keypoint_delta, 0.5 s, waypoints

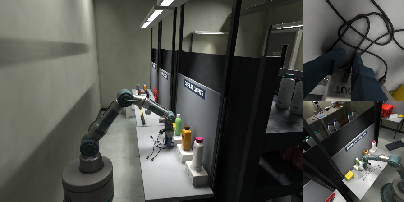R 142 751 1321, -2 98 17, -24 -17 96, 19. Base. Camera 776, 0 29 96, 100 -2 0

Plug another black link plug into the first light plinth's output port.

R492456506498500504489499501 B500500500
